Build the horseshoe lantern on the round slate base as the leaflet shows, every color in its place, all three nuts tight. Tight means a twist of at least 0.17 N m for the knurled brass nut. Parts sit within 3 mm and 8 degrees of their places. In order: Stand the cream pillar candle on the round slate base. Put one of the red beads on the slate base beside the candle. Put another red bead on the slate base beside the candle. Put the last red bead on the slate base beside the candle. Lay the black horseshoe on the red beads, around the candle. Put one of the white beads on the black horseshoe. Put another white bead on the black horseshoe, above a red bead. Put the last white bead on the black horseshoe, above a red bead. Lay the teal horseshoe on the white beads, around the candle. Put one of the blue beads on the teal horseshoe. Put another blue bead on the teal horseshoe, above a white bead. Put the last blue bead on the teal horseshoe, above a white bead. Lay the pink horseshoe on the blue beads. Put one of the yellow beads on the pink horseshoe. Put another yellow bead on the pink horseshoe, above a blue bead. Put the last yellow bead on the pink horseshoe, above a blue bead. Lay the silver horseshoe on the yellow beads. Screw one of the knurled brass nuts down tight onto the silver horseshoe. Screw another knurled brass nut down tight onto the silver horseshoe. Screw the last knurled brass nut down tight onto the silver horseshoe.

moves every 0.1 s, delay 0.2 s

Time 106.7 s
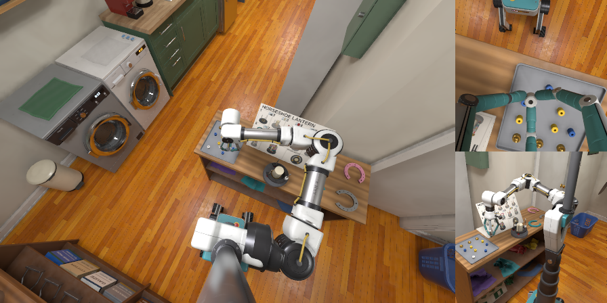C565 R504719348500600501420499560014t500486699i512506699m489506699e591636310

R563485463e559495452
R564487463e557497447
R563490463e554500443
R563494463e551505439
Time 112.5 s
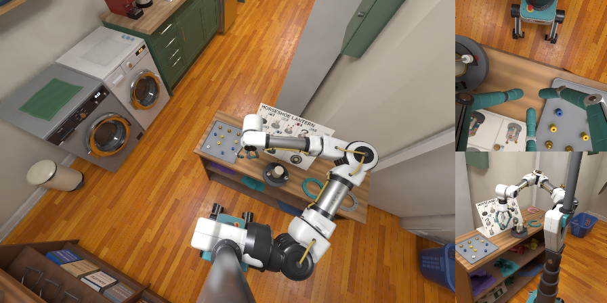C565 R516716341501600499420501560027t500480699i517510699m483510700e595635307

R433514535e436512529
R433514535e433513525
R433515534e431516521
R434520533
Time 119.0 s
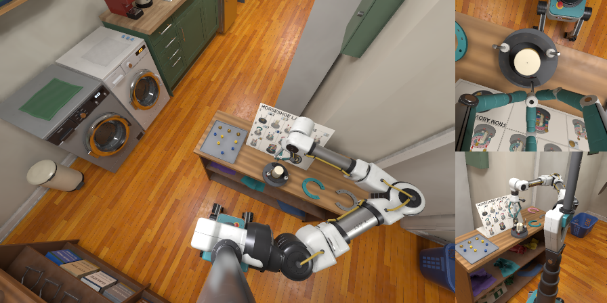C565 R569715336500600500420500560014t500486699i512507699m489506699e631640269

hold
hold
R498499500
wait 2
R498498499
hold
R498499499
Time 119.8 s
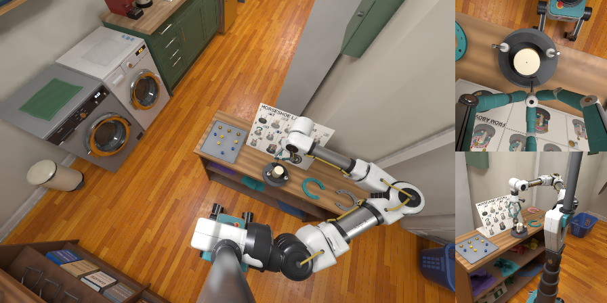C565 R568715336500600500420500560014t500486699i512507699m489506698e631640269

R498501499
R498504500
R498505500
R498506500i492495497
R498505499
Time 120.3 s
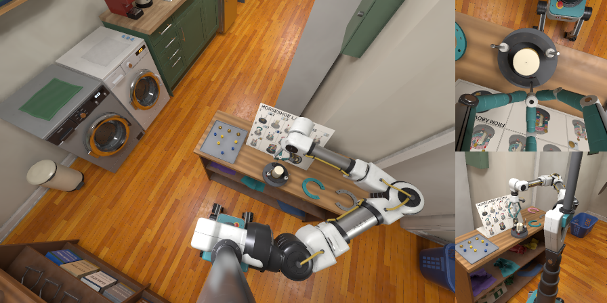C565 R568716336500600500420500560014t500486699i512507699m489506698e631641269

R499504499
R499501499
hold
hold
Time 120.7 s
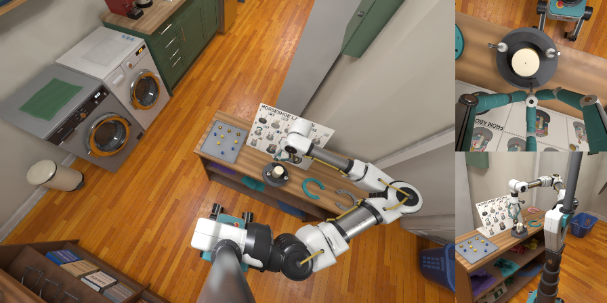C565 R568718336500600500420500560014t500486699i512507699m489506698e631642269

R499501500
R499504500
R499510499
R498517499e502505498
R498526499
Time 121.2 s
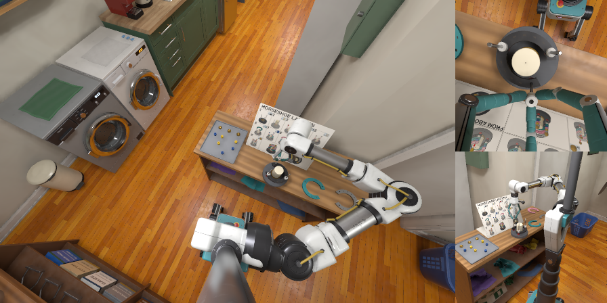C565 R568719336500600500420500560014t500486699i513507699m489506698e631643270

R499532500
R499537499i491497497m509496497
R499536499
R499528499
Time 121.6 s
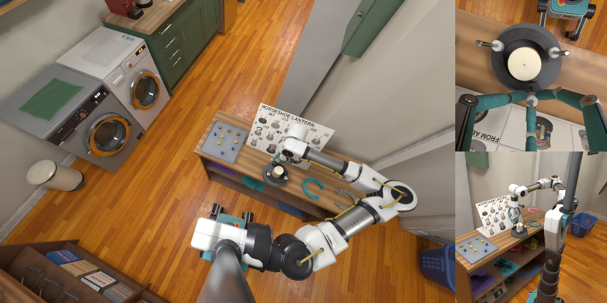C565 R568730336500600500420500560014t500486699i512507699m489506698e631647271

R498517499
hold
hold
R499499499
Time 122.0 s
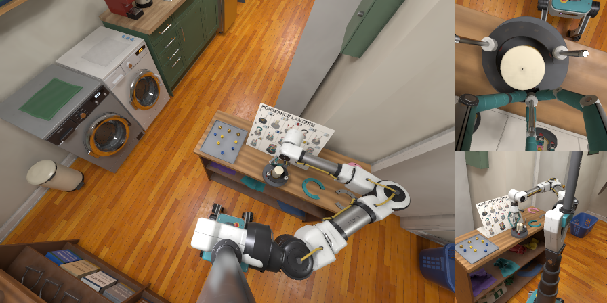C565 R568738336500600500420500560014t500486699i512507699m489506698e631651271

hold
hold
R499500500t500502500i496498499m505498499
R499501500t500499500i500499500m501500500
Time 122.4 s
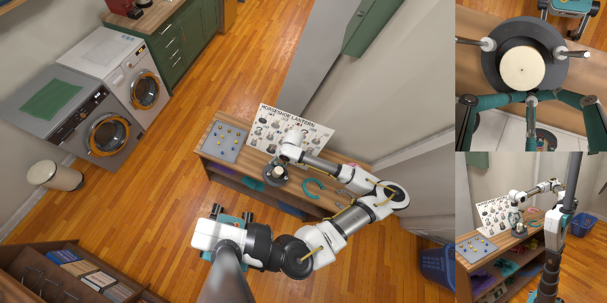C565 R568738336500600500420500560014t500486699i512507699m489506698e631651271

Ri501501500m499500500
R498497499t500498500i501501500m499501500
R498484499t500498500i502502500m498501500
R498467499t500497500m498502500
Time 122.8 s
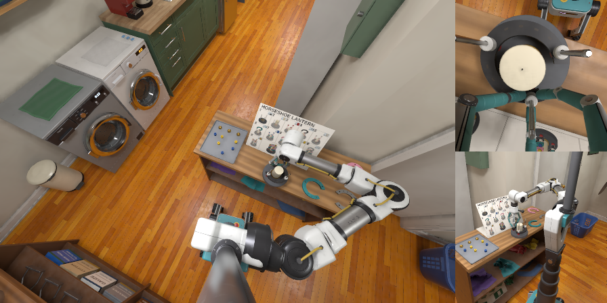C565 R568739336500600500420500560018t500484699i514508699m488507699e631651271

R499446499500496500500t500492500i507504500m492505500
R502434497500492500500t500486500i512507500m487508500e502471489
R515437489500486500500t500483500i515509500m484509500e507475477
R532451479500481500500t500483500i516509500m484509500e514483460
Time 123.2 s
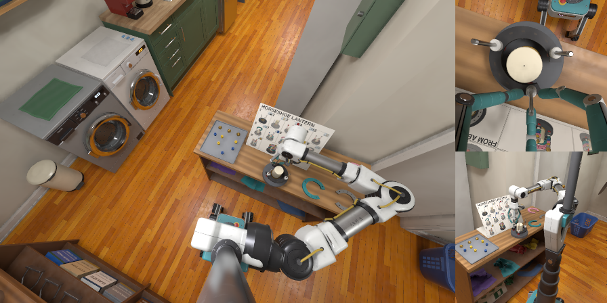C565 R568723336500600500418500557036t500475699i521512699m480512699e631645269

R550474468499477500500t500483500i516509500m484509500
R560493462499474500500t500483500i516509500m484509500
R565508459499473500500t500483500i515509500m484509500
R565515459500472499500t500483500i515509500m485509500
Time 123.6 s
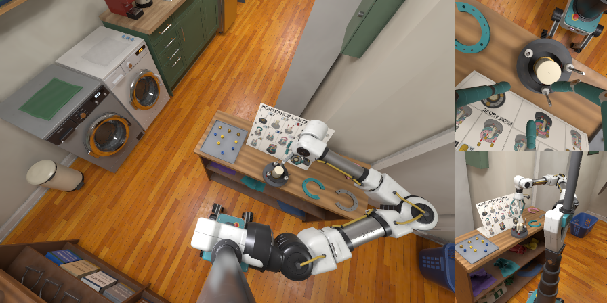C565 R584712327499600500406499534083t500451699i542524699m459524699e638642252

R564520460500471499500t500483500i515509500m485509500
R562525461500471499500t500484500i515508500m485508500
R559533463499472499500t500488500i511506500m489506500
R554540466500474499500t500494500
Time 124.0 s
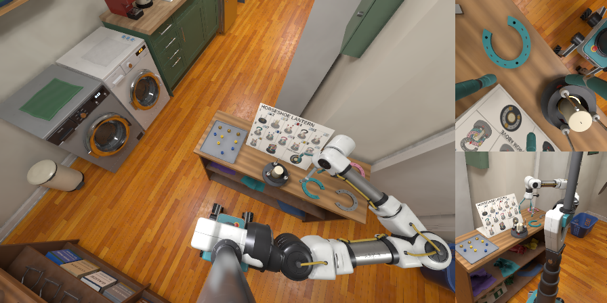C565 R606719314499600500400499500129t500428699i561536700m439535700e641651229

R541547473500476499500
R527549481500480499500
R513543490500486498500
R505532496
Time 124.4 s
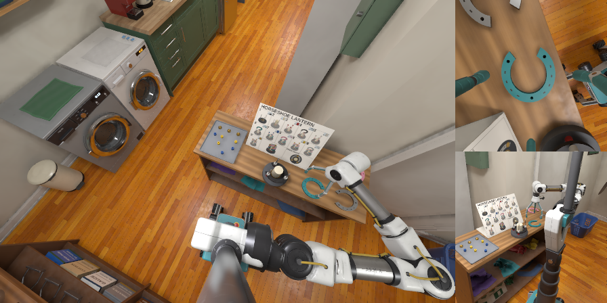C565 R622734304499600500404499471142t500423699i567539700m433538700e640656214

R500517499501497499500
R498507499
hold
hold
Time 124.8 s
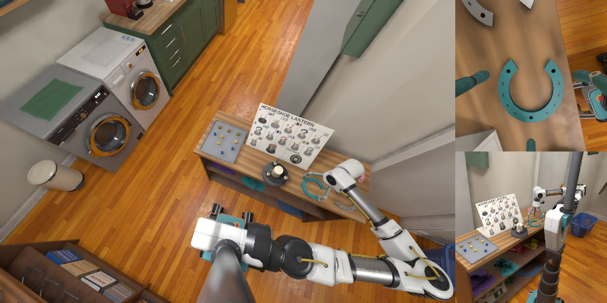C565 R624743303500600500406500465142t500423699i567539700m433538700e640657214

hold
R499512500
R499525500
R499528499
R499520499
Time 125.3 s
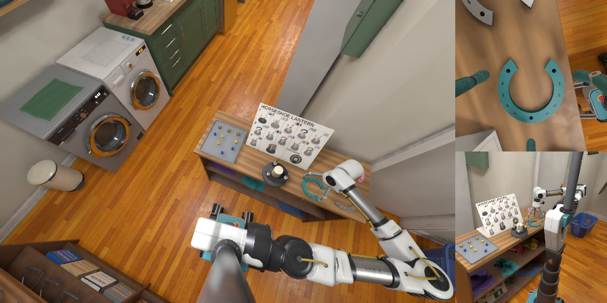C565 R624746303500600500406500465142t500423699i567539700m433538700e640657214

R499509499
hold
hold
hold
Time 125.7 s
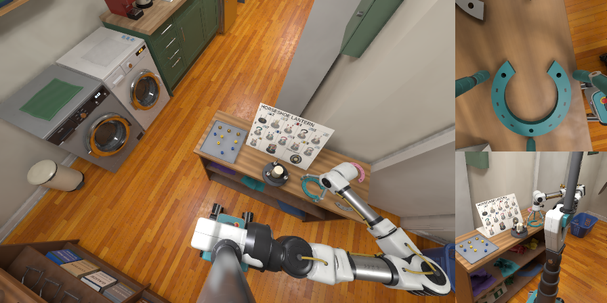C565 R624753303500600500406500465142t500423699i567539700m433538700e640658215

Rt500503500i498499500m502499500
Rt500509500i493496500m507496500
Rt500512500i490494500m510494500
Rt500504501i496498501m504498501
Rt500510501i487493501m514492501
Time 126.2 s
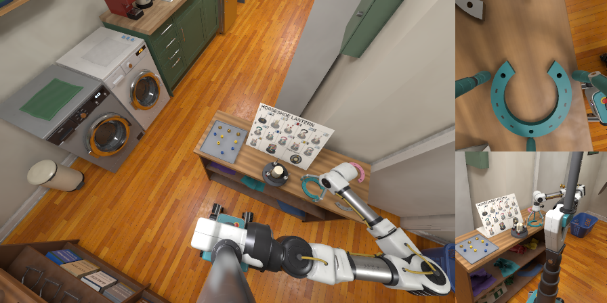C565 R624753303500600500406500465130t500429699i562536699m438536699e640658215

Rt500519500i476486500m526485500
R499498500t500525499i469482499m532481499
R499492500
R498484500t500523500
R498473500t500522500
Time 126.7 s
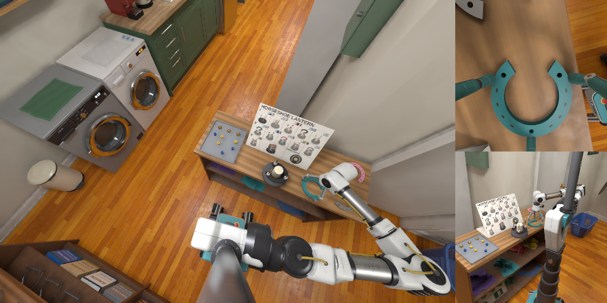C565 R624753303500600500406500465122t500434699i558534700m441534700e640658215

R497466500
R496461500
R494460501500502500500
R491461502499511500500
